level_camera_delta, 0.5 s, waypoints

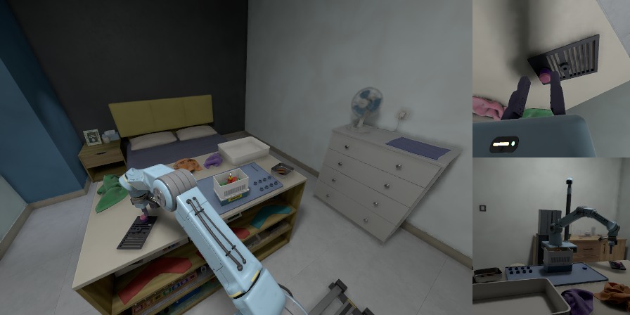R -421 605 524, 0 100 0, -13 0 -99, 35. Base. Camera 729, 0 50 86, 100 0 0

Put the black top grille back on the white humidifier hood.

R439549462500485500500 B500500500
